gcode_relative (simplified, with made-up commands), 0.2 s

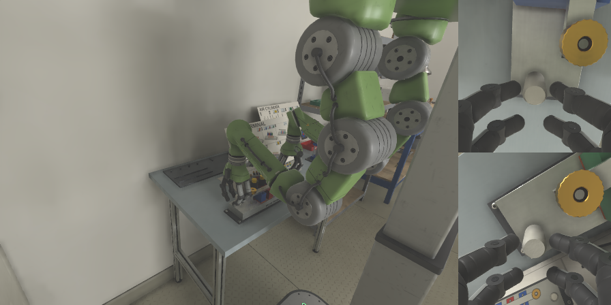R 378 -163 70, 0 0 -100, 47 88 0, 27, tips 19 -21 147, 18 22 147, -18 20 146, -18 -20 146. L 361 174 71, 0 0 -100, -100 -6 0, 26, tips 19 21 147, 18 -21 147, -18 -17 145, -18 17 145. Base. Camera -143 639 551, 70 -59 -40, -63 -77 4

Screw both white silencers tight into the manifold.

T1 G91 G1 X1.3 Y6.2 Z0.1 A-0.1 B-0.4 C22.9 S27.4
T2 G91 G1 X-6.7 Y-1.7 Z-0.4 A0.1 B-0.1 C23.0 S26.5
T2 M100 (index) 0.0 -1.4 -0.1
